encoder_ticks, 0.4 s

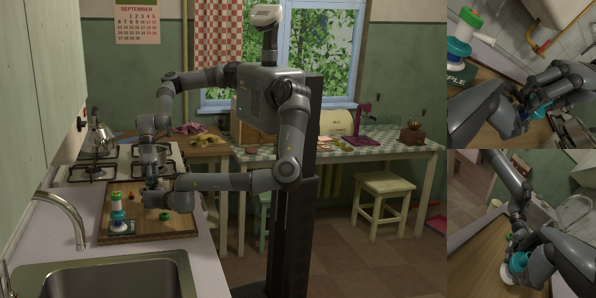R joints 67 51 -81 106 84 -36 -10, 533 13 115, 0 4 -100, 24 97 4, 40, tips 12 18 123, 26 73 125, 6 76 125, -14 43 56. L joints 20 40 -38 92 115 -32 13, 541 22 77, -25 -94 -22, -96 22 15, 17, tips 13 -25 122, 26 -73 125, 6 -44 64, -13 -42 57. Torso joints 809. Camera 864 1374 726, -39 -86 -33, -91 41 2
2816,2627,1127,3258,2999,1634,1937,40,12,18,123,26,73,125,6,76,125,-14,43,56,2274,2506,1617,3093,3354,1679,2194,17,13,-25,122,26,-73,125,6,-44,64,-13,-42,57,809

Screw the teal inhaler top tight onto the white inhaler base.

2815,2628,1128,3259,2992,1636,1950,26,24,42,118,25,63,123,5,63,122,-14,43,56,2269,2507,1614,3100,3349,1694,2197,19,13,-24,122,26,-74,125,6,-44,66,-13,-41,58,809
